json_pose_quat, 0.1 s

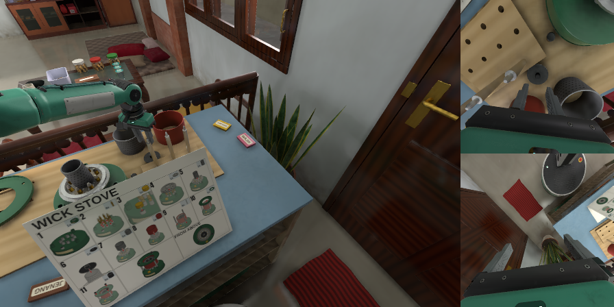R 390 -427 543, 0 0 -100, 0 100 0, 110. L 729 329 118, 1 0 -100, 25 97 0, 36. Base. Head 0 47. Camera 135 -1 678, 68 0 -73, 0 -100 0
{"right": {"position": [0.390, -0.427, 0.543], "rotation": [0.001, 0.000, -1.000, -0.001], "gripper": 0.110}, "left": {"position": [0.729, 0.329, 0.118], "rotation": [0.006, 0.128, 0.992, 0.001], "gripper": 0.036}, "base": [0.000, 0.000, 0.000], "head": [0.000, 0.819]}

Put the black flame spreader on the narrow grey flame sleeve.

{"right": {"position": [0.389, -0.427, 0.543], "rotation": [0.001, 0.000, -1.000, 0.000]}, "left": {"position": [0.729, 0.330, 0.087], "rotation": [0.007, 0.127, 0.992, 0.001]}, "head": [-0.002, 0.818]}
